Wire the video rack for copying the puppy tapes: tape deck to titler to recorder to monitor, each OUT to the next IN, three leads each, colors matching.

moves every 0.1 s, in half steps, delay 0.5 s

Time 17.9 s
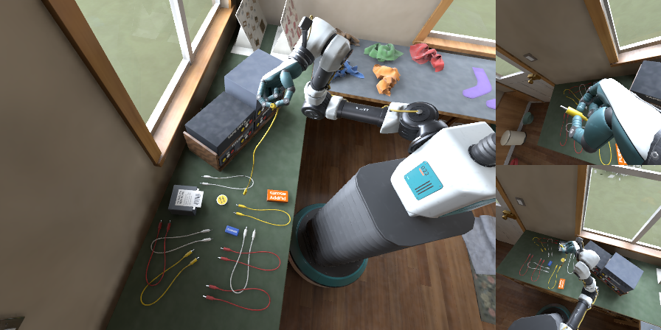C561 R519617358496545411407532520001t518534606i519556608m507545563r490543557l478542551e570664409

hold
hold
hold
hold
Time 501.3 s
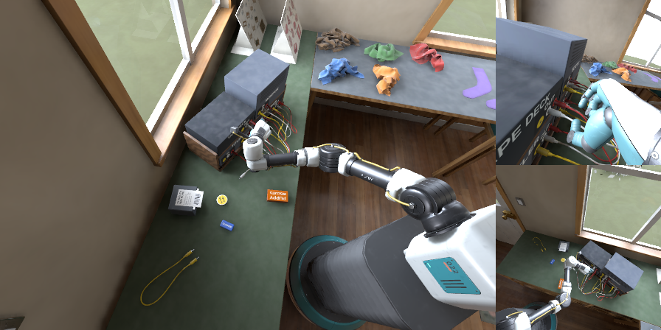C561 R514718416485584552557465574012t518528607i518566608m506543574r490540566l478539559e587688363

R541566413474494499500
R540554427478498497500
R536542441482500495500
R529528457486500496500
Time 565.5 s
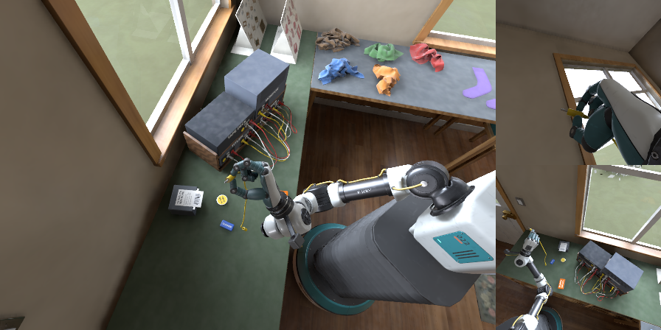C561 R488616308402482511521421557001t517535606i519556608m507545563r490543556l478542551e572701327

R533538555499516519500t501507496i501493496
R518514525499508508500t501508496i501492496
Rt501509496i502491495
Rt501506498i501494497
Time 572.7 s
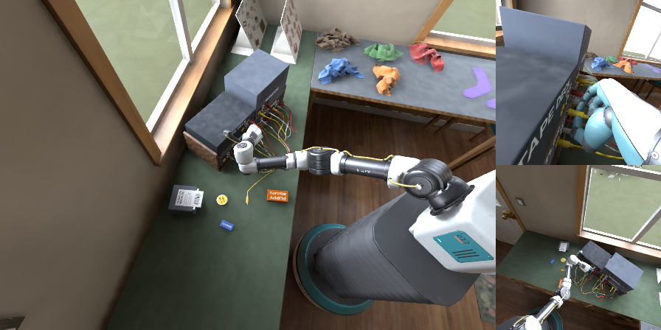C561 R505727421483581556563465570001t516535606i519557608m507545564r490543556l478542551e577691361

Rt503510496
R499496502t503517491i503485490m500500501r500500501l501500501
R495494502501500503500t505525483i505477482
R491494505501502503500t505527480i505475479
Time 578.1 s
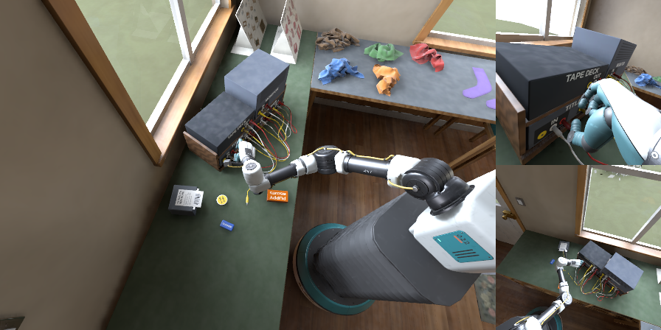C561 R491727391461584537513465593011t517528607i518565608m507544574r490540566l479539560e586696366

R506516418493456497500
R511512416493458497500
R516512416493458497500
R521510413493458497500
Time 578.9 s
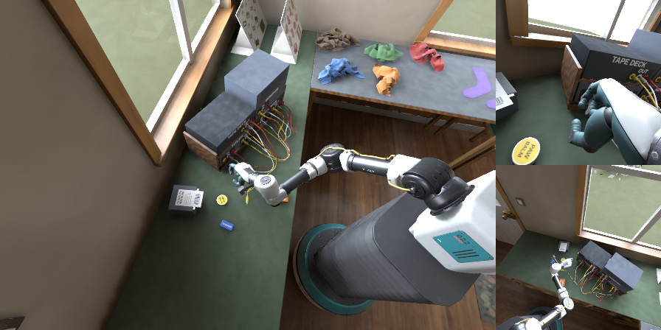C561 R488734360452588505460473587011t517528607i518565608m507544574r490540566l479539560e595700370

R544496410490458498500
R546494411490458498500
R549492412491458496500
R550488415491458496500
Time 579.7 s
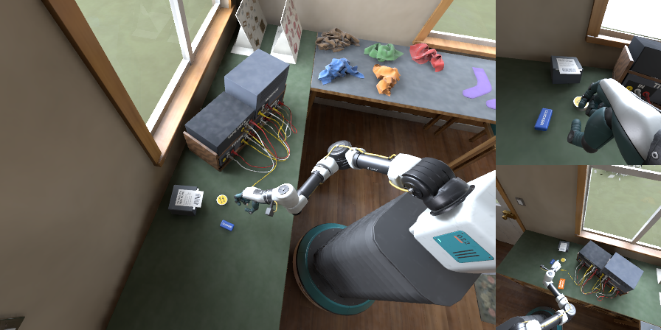C561 R501737326461587471419482555011t517528607i518565608m507544574r490540566l479539560e605701375

R531490446496466494500
R531492457495474496500
R528494468494482498500
R519494480496488500500
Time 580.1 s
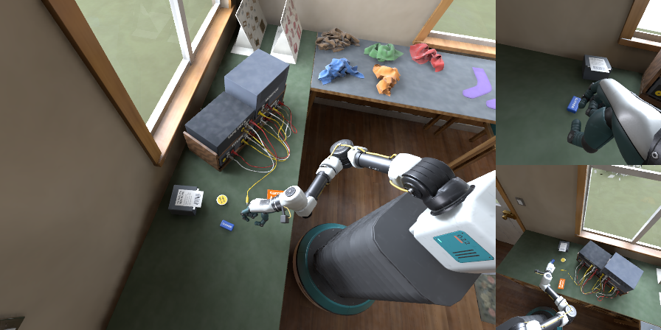C561 R510735310474587458406487532011t517528607i518565608m507544574r490540566l479539560e607701376

hold
R502496494
hold
hold
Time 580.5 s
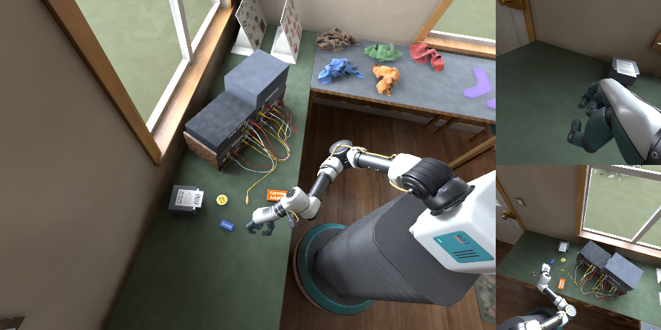C561 R517733299487586451401491510011t517528607i518565608m507544574r490540566l479539560e607701376

R501498498
hold
hold
R499500497
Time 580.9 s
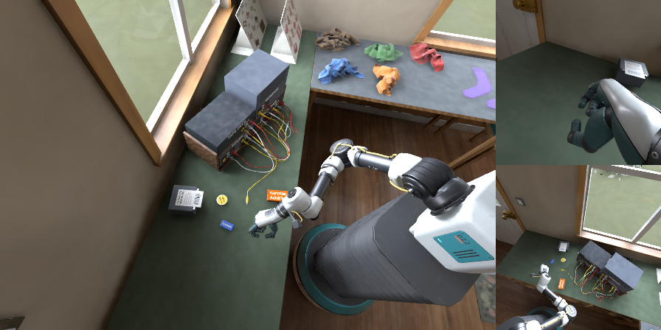C561 R519733296490585449401491504011t517528607i518565608m507544574r490540566l479539560e607701376

hold
hold
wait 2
B499497500
B497492500
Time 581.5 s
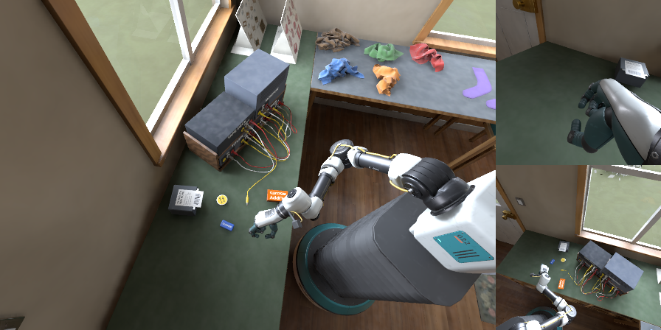C561 R519733296490585449401491505011t517528607i518565608m507544574r490540566l479539560e607701376

B494485500
R499498502 B492479500
B490473500
B489469500
B487465499
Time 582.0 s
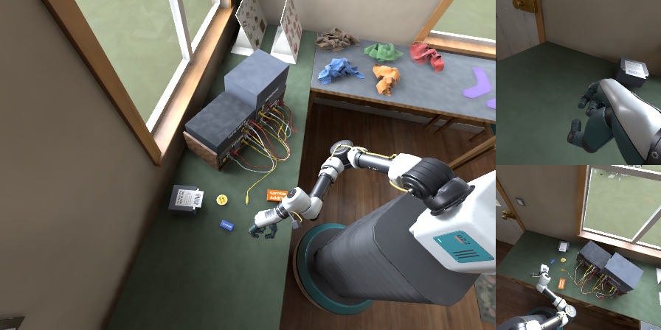C561 R519733296490585449401491505011t517528607i518565608m507544574r490540566l479539560e607702376

B486462499
B485459500
B484457500
B484457500
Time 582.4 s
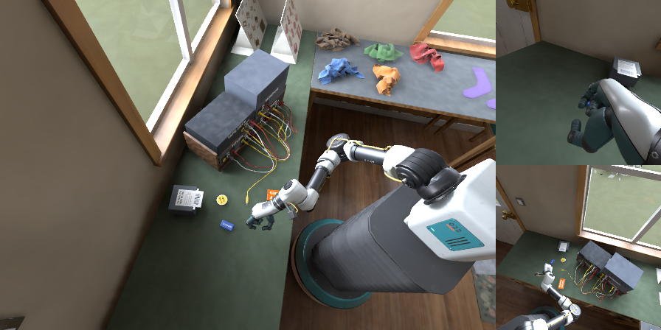C561 R516733308490585449400491505011t517528607i518565608m507544574r490540566l479539560e604701387

B484458500
B484459500
B485461499
B487463499
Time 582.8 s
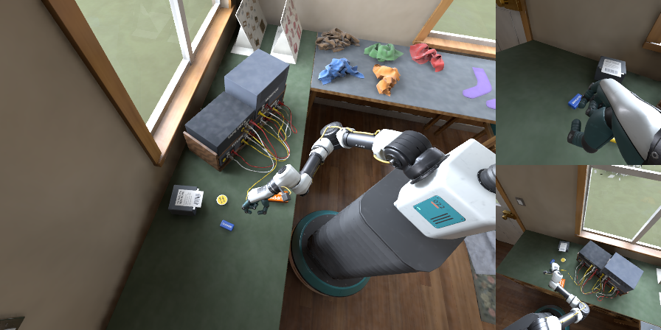C561 R512733322490585449401491505011t517528607i518565608m507544574r490540566l479539560e601702400

B488468500
B490472500
B492479500
B494484500
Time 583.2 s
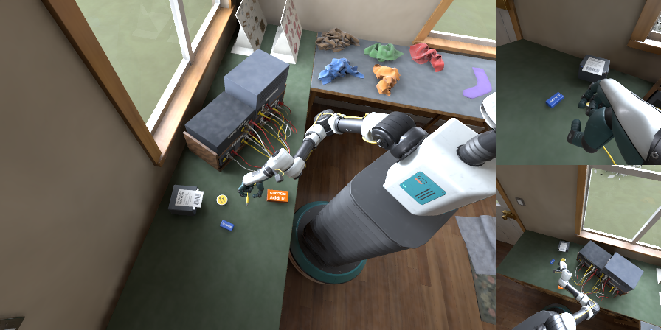C561 R507733341490585449401491505011t517528607i518565608m507544574r490540566l479539560e596702417

B496490500
hold
hold
hold
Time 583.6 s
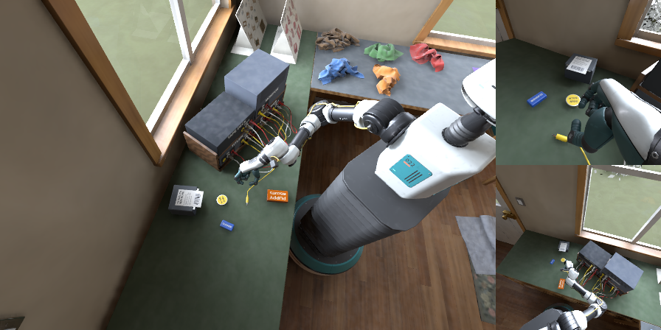C561 R503733354490585449401491505011t517528607i518565608m507544574r490540566l479539560e592702432

hold
hold
R500500500
R500512494503494499500
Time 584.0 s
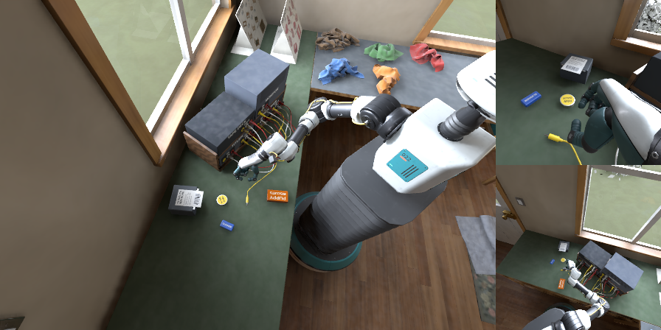C561 R503733358490585449401491505011t517528607i518565608m507544574r490540566l479539560e591702436

R500524489505488498500
R501522492509480499500
R503510499513474501500
R504514506510476497500
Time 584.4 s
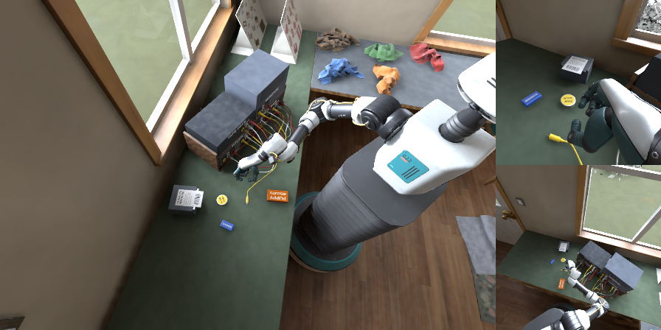C561 R503733357490585449401491505011t517528607i518565608m507544574r490540566l479539560e591702436

R506526507503482493500
R507544505496494488500
R504550502492502488500
R503548499493506491500
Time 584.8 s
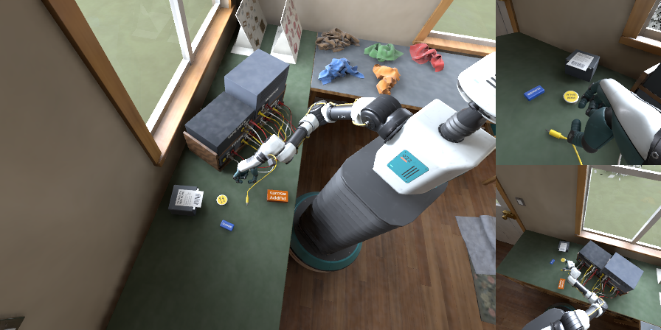C561 R503737356495587452400492496011t517528607i518565608m507544574r490540566l479539560e591704434

R503536497
R503520497499502497500
hold
hold
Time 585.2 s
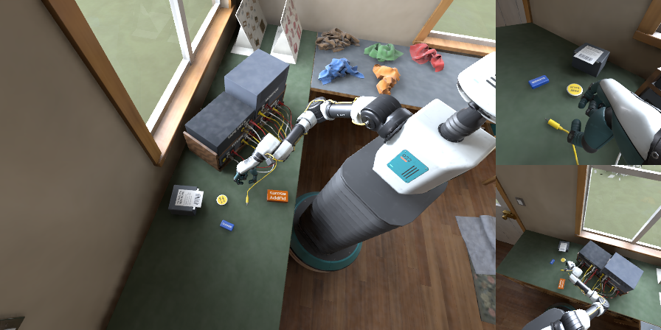C561 R504743358504588453401497486011t517528607i518565608m507544574r490540566l479539560e589701436

hold
R505514467500502500500
R508530438502504501500
R511546431500506500500
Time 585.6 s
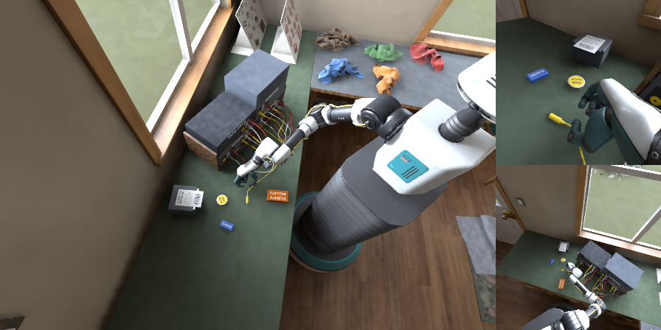C561 R504750358506587450401500488011t517528607i518565608m507544574r490540566l479539560e592706432

R508548454
R505546478
R500536494
R500526500
R502518501
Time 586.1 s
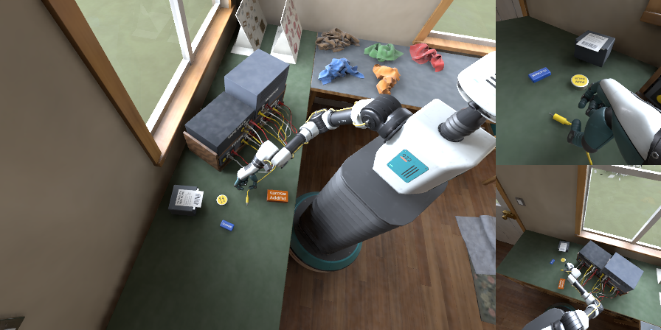C561 R505753353506586450401500489011t517528607i518565608m507544574r490540566l479539560e595713424

R503510499
R501506498
hold
hold
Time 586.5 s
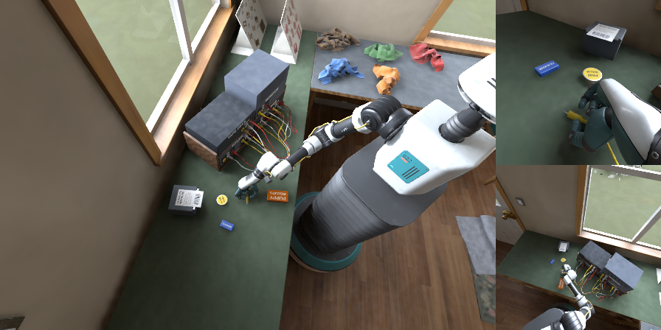C561 R506761347505586450400500491011t517528607i518565608m507544574r490540566l479539560e599720412

Rt500505500i500495500
hold
Ri500495500
R503502499i501495500
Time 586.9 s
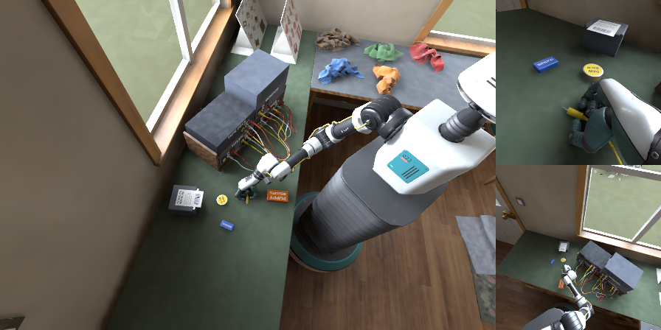C561 R506764347505586450400500491011t517528606i518565608m507544574r490540566l479539560e599720411

Ri501495500
Rt499502500i500495500
Rt500500499i500498499
Rt500505498i501495497m500500498r500500498l500500498
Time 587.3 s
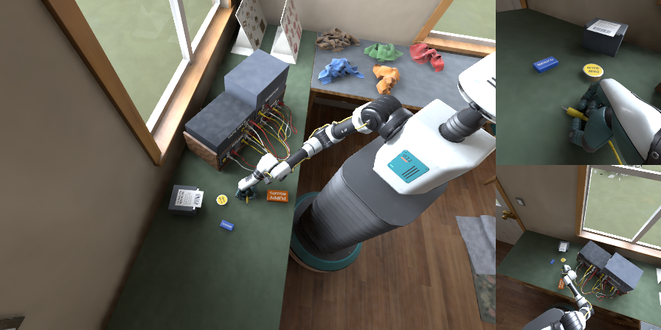C561 R506764347504586450400500491007t518531606i518562608m507544574r490540566l479539560e599720411

Rt501509496i502491495m500500497r500500497
Rm500500497l501500497
Rm500500497r500500497
Rt500509497i501491496m500500497r500500497l501501497
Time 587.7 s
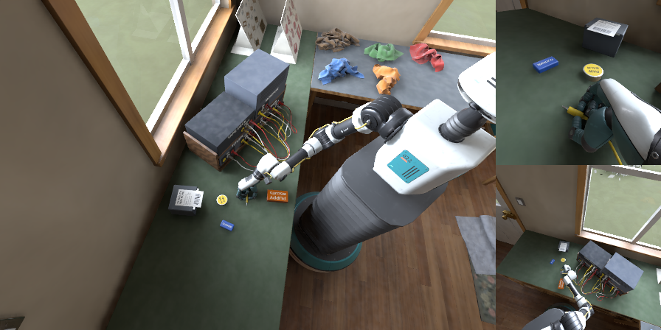C561 R505764347504586450400500491002t518533606i519557608m507544574r490540566l479539560e599721411

Rm500500497
Rm500500497r500500497l500500498
Rt501509496m500500497l500500498
Rm500500497r500501497l500500498
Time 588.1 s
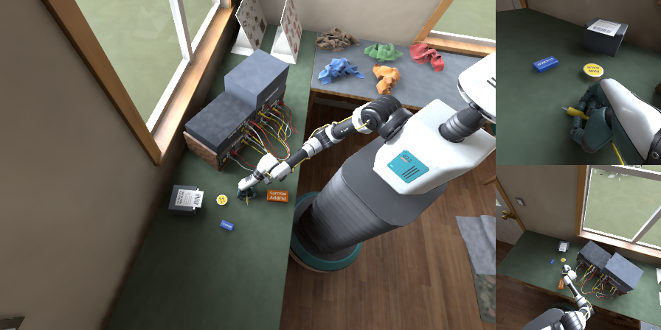C561 R506765347504586450400500491001t518534605i519556607m507544571r490540563l479539558e599721411

R501490503501504503500
R502468505500512504500m500501498l500501498
R503434510501522509500t501507497i502492496m500501498r499501498
R503406514504530512500t501504498i501495497
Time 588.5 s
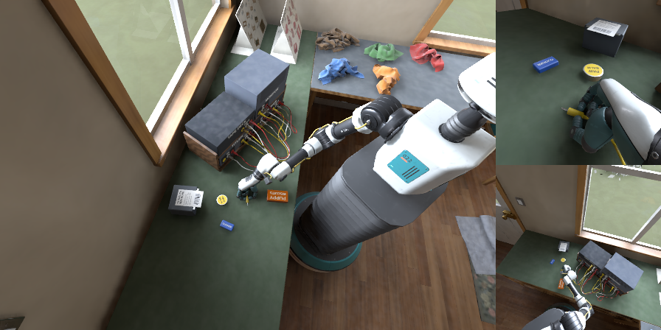C561 R506764347504586450400500491000t517535606i519556608m507544567r490540560l479540555e599721411

R502390516505534515500r500501499l500501499
R501390518504536512500t501505498r500502499
R503398525502538512500t501506497i501493496
R504412538504538512500t501507497
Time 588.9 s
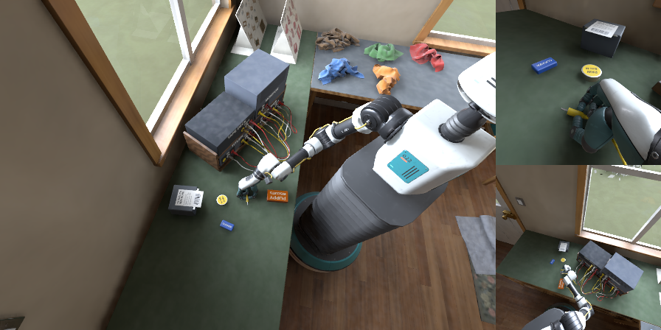C561 R505761347500587450400498496001t517535606i519556608m507545564r490541557l479541552e601720412

R506432554506538511500t501508496i502492495
R506452570510538508500t501509496i502491495
R506474574510534508500
R507488572510530508500
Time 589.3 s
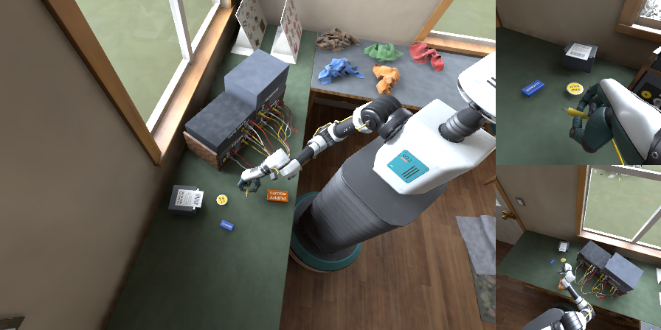C561 R505744351484587453402490515001t517534606i519556608m507545563r490542556l478542551e603720413

R507496561508524507500t501507497i501492496
R505496545506516507500t502508496i501492495
R504498528502508505500t501505498i500494497
R502498512501504503500t501503499i500496498
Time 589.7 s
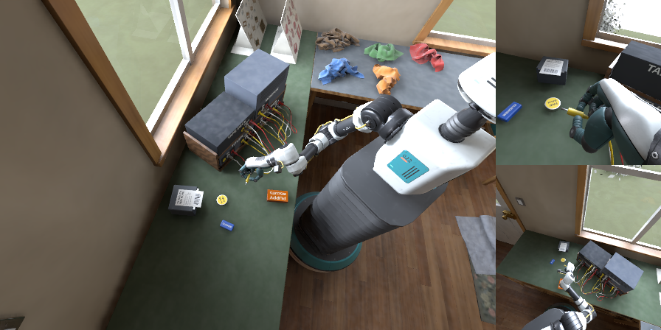C561 R505730361467587462409483539001t517535606i519556608m507545563r490543556l478542551e604719417

hold
Rm500500501r500500501
Rl500500501
R501498498 B500501500
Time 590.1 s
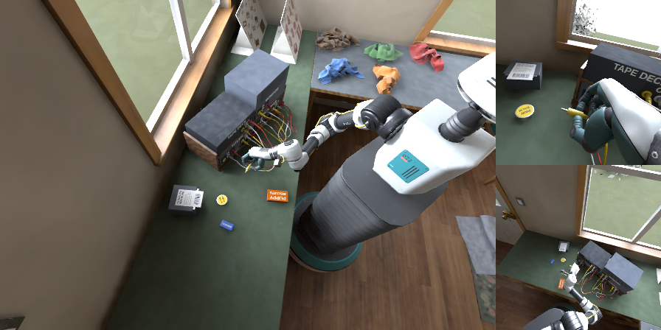C561 R506729374458586473418476552001t517535606i519556608m507545563r490543556l478542551e605714426

B504505497
B512513492
B521523486
B529532482
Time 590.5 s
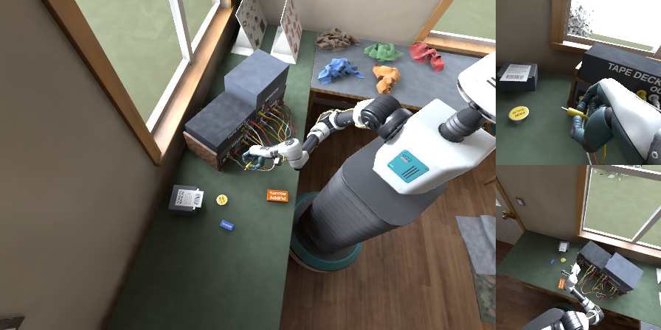C561 R506729376456586474419475553001t518534606i518556608m507545563r490543556l478542551e605713428

B536539478
B541544474
B544548471
B546549470
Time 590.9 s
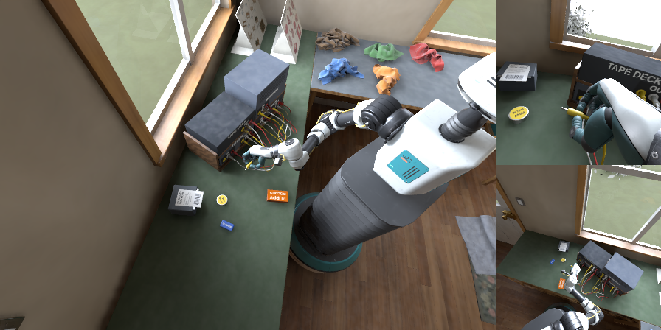C561 R506729375456586474420475554002t518534606i518556608m507545564r490543557l478542552e605713426

B545548471
B543546472
B539542474
B534537478
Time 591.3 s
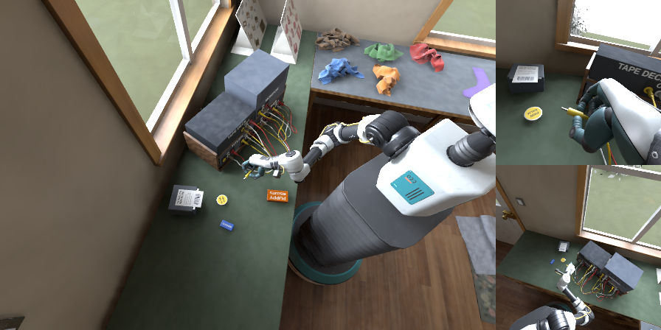C561 R505729360454586477424475560002t518534606i518556608m507545564r490543557l478542552e608713401

B526528483
B518520489
B509509494
hold
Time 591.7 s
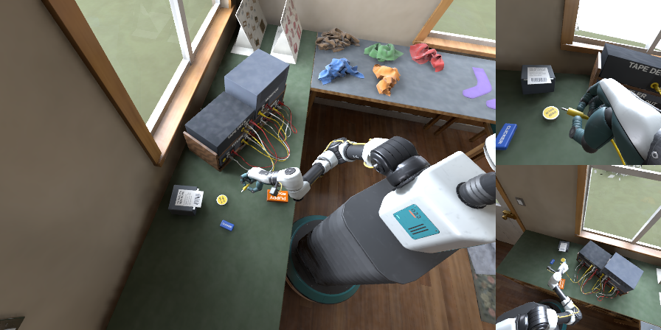C561 R503729347453586481428475565002t518534606i518556608m507545564r490543557l478542552e609712385

hold
hold
hold
hold
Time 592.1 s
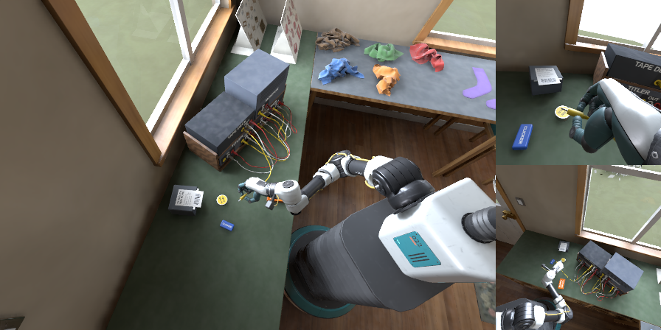C561 R500729337452586484432475569002t518534606i518556608m507545564r490543557l478542552e608712370

hold
hold
hold
hold
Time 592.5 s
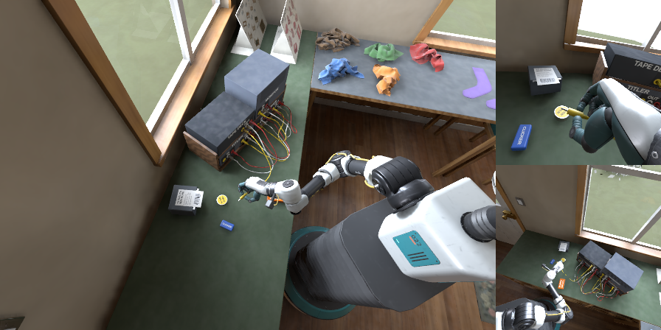C561 R501729339452586483432475569002t518534606i518556608m507545564r490543557l478542552e608712369

hold
hold
E489501
E464504
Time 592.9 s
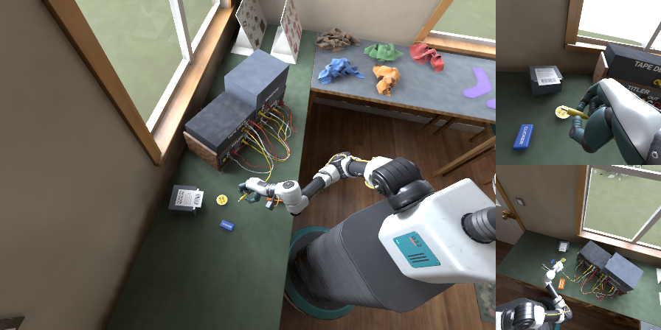C561 R501729337452586484432475569002t518534606i518556608m507545564r490543557l478542552e608712369

E430508
E396511
E374514
E365515
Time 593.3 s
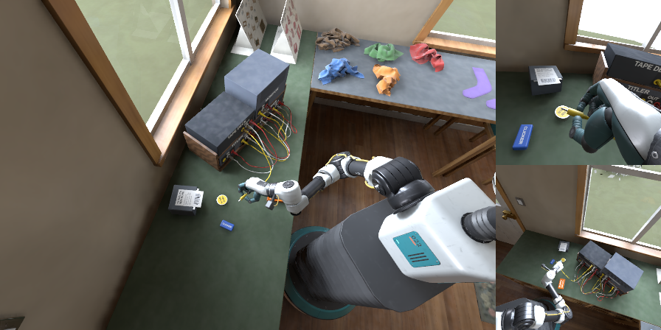C561 R501729338452586484432475569002t518534606i518556608m507545564r490543557l478542552e608712369

E373514
E397511
E432507
hold
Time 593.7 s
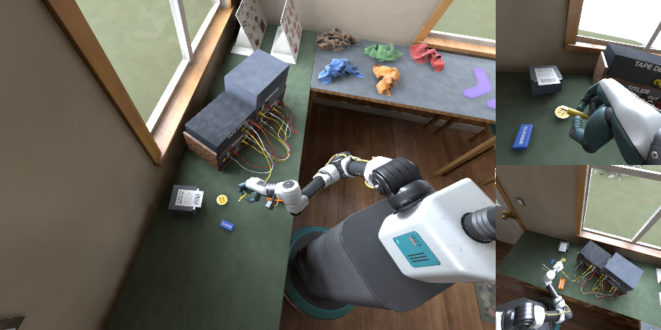C561 R501729338452586483432475569002t518534606i518556608m507545564r490543557l478542552e608712369

hold
hold
hold
hold
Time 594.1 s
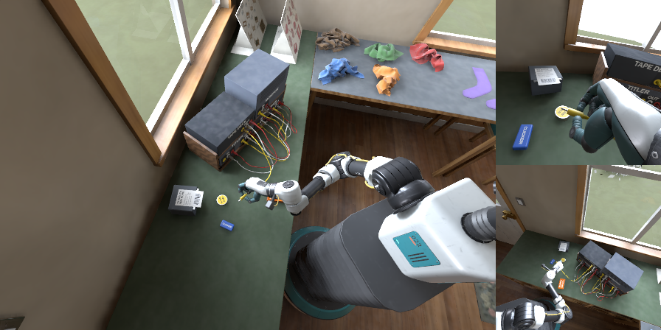C561 R501729338452586483432475569002t518534606i518556608m507545564r490543557l478542552e608712369

hold
R499500508501508502500
R500502521503518503500
R501504538503530503500
R500506547503536503500
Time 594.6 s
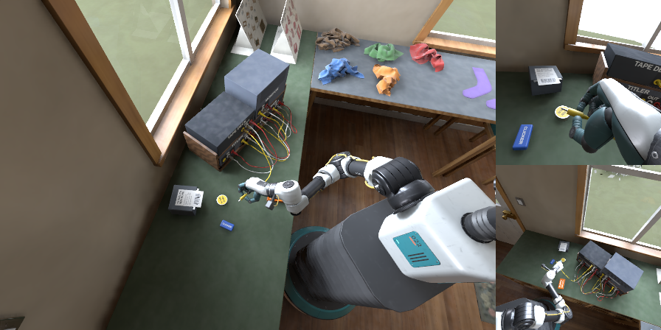C561 R501729338452586483432475569002t518534606i518556608m507545564r490543557l478542552e608712369

R499508555504540502500
R499508555504542502500
R501506557504542502500
R501508557504542502500
R498508557504542502500
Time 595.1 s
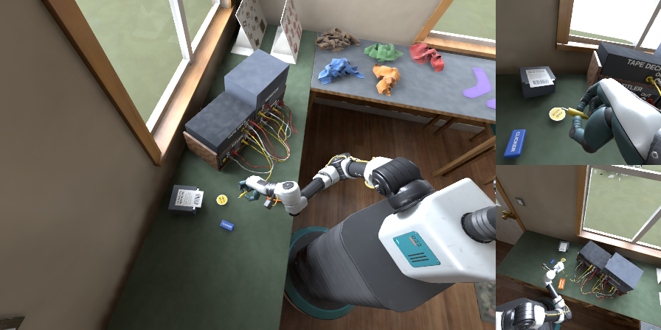C561 R501730342449585489440474575002t518534606i518556608m507545564r490543557l478542552e608714367

R497508555504542502500t500504498i501495497
R495510554503544500500
R494512552504542499500
R491516549506542500500
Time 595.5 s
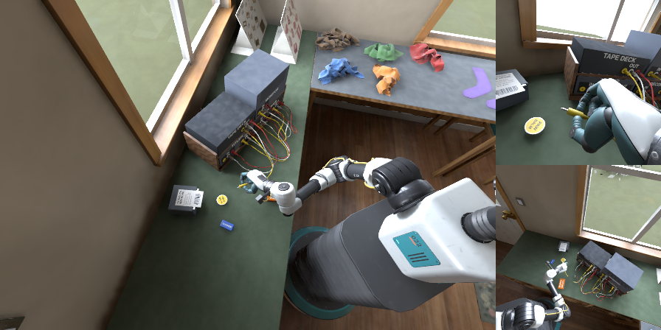C561 R500732353447585505462471588002t518534606i518556608m507545564r490543557l478542552e605715365

R489520546506542500500
R485524541506542500500
R480528538504542499500
R477530532503542500500
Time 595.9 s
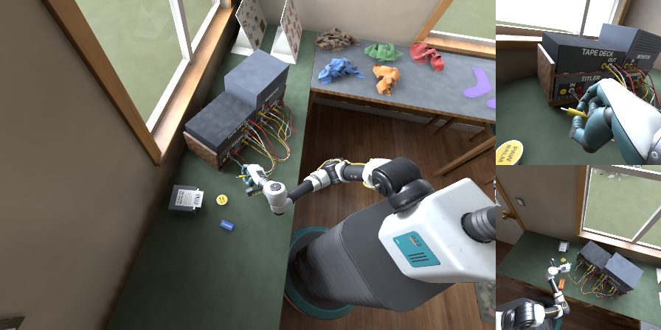C561 R500734365450584521488469594001t517534606i519556608m507545564r490543557l478542552e600716362

R473534528502542499500
R472534523502542499500
R471534522500540497500
R476530518499536498500t501505498
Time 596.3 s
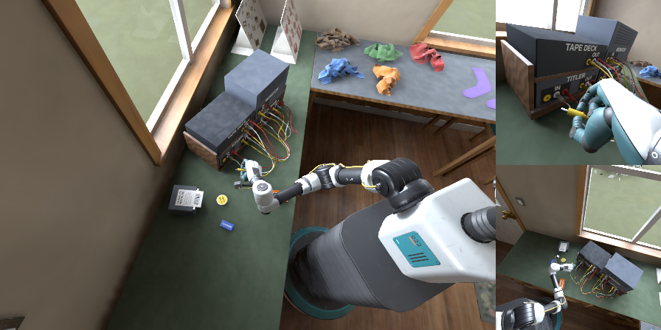C561 R498738375458583537514466593001t517534606i519556608m507545564r490543557l478542552e591717357

R480526514498530501500t501506497i501494496m500500499r500500499
R486518509498522501500t501507497i501493496l501500499
R492512506498514501500t501504499i501496498
hold
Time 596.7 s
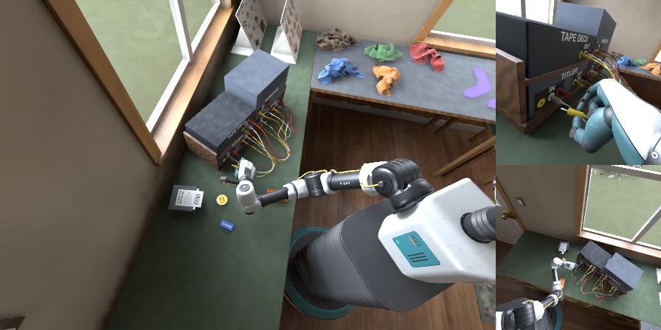C561 R493745382470583548539465585001t517534606i519556608m507545564r490543557l478542552e577716347

Rm500500501
R503496500500500500500t501504498l500500501
hold
hold
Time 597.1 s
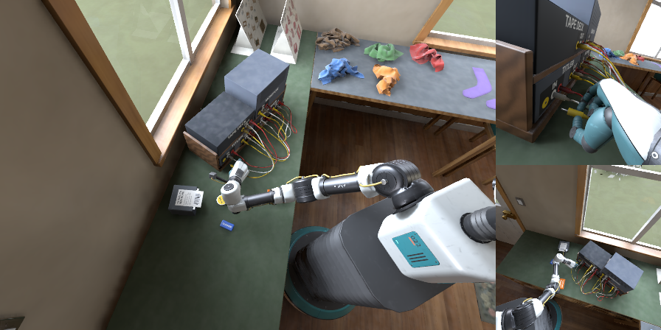C561 R489751385481583552556465575001t517534606i519556608m507545563r490543556l478542551e564712338

R502494499
hold
hold
R504492499
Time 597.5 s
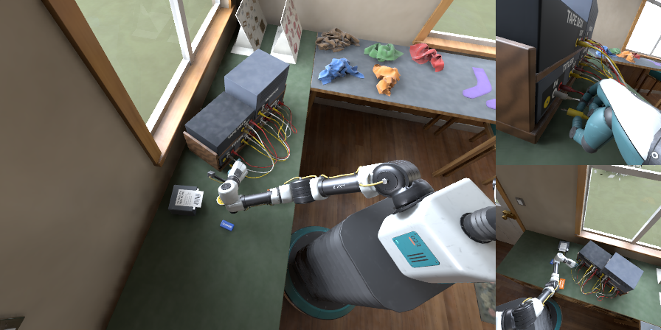C561 R489752385483583552558466574002t517534606i519556608m507545563r490543556l478542551e562710337

hold
hold
hold
R495496507
R488496513
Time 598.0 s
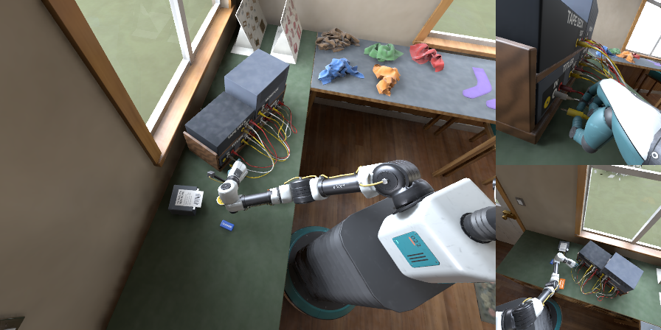C561 R489752386483583553558466574002t517534606i519556608m507545564r490543556l478542551e561710337

R480496520
R480498517501502502500
R485496513
R489496509
R494496508
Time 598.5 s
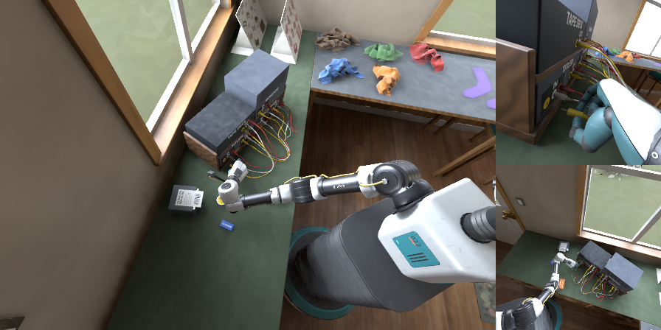C561 R489751386483583553558466574002t517534606i519556608m507545564r490543556l478542551e561710338

R494496508
hold
R500494500
R502494499
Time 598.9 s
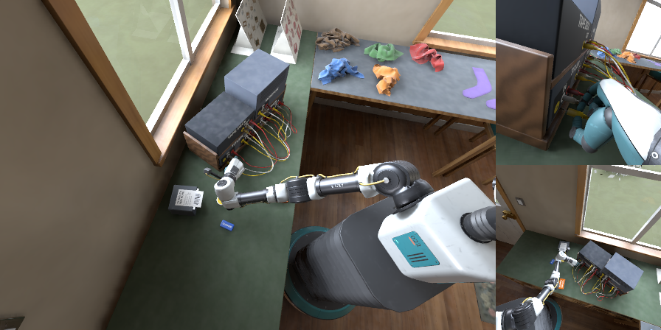C561 R485752389483583553559465573002t517534606i519556608m507545564r490543556l478542551e556706336

hold
hold
hold
Rt502505497i501495497r500500501
